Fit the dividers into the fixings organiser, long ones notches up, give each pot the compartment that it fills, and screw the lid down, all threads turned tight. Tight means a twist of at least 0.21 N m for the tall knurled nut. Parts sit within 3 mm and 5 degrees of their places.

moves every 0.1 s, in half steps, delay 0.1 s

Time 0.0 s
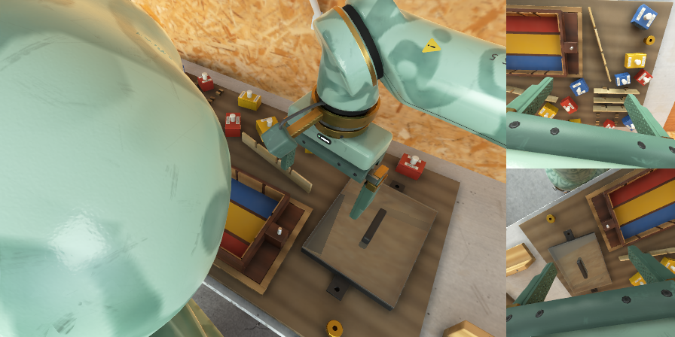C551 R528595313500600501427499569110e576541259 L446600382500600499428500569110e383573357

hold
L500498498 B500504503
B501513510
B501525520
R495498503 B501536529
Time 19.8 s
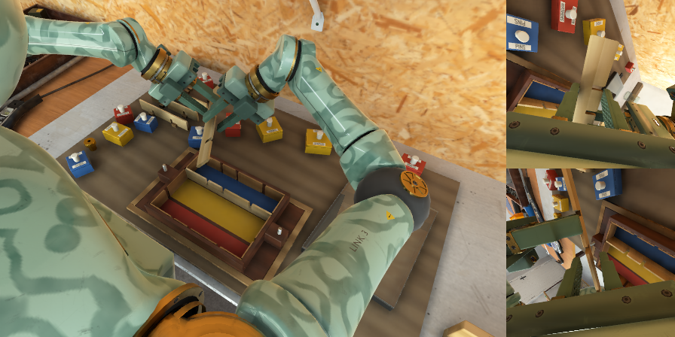C551 R482618372429570503570571498028e550592305 L483621386570571498571430496034e371580388

R497502499
hold
R499498498500500500472
R499498498
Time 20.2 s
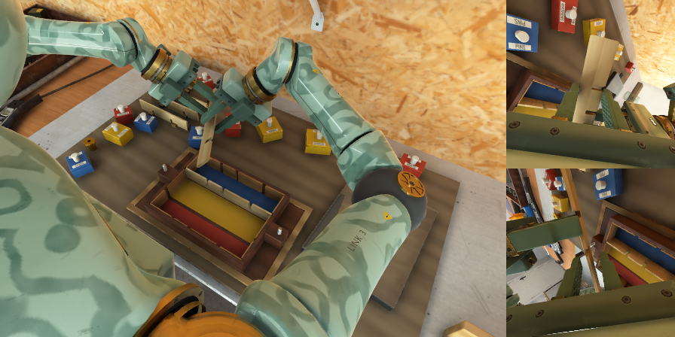C551 R481619372429570504570571498028e549592305 L483621386570571498571430496034e371580388

hold
hold
L499500498500500500515
hold
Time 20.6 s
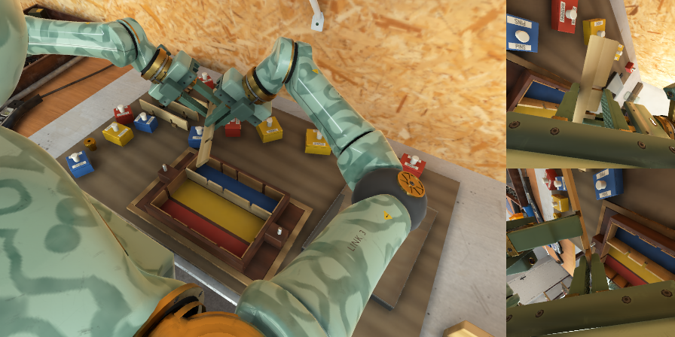C551 R481619372429570504570571498005e549592305 L483621386570571498571430496034e371580388

hold
hold
L499496498
L492490498
L482480497
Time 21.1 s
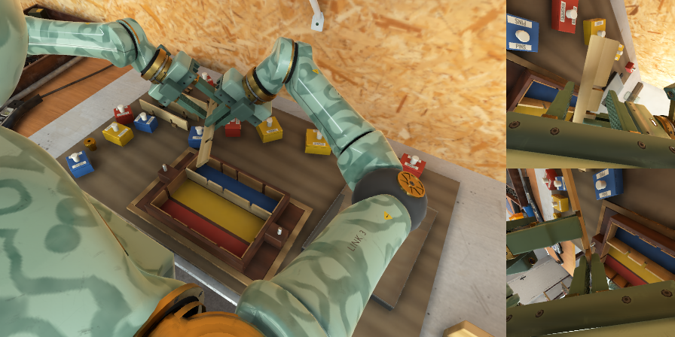C551 R481619372429570503570571498005e549592305 L482621386570571498571430496049e371580388

L466464498
L452450499
L443442500
L442442498
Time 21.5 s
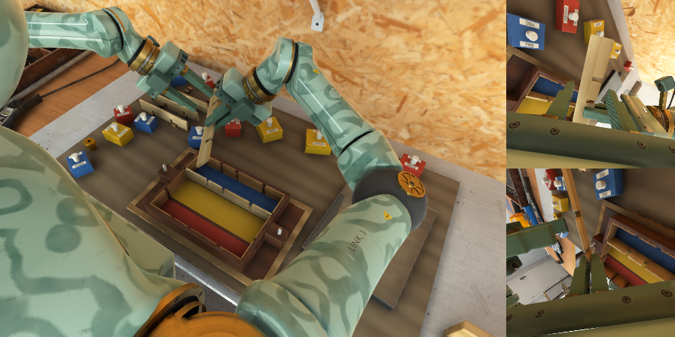C551 R481619372429570503570571498005e549592305 L476615386570571498571430497049e364577386

L454454498
L468468499
L485484498
hold
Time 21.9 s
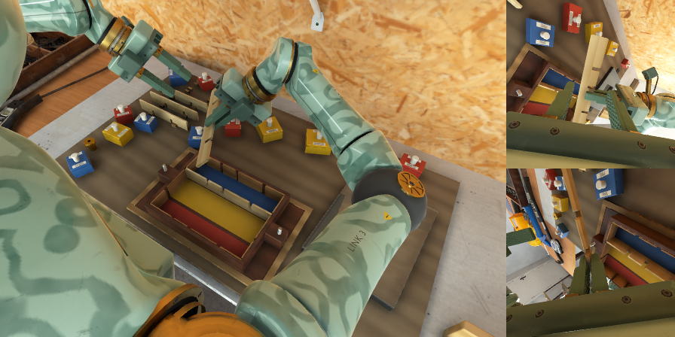C551 R481619372429570504570571498005e549592305 L466605386570571498571430497049e355573382

L500498500
hold
R501500497 L498500501500500500475
R501504483500496496500 L490510511501498502500
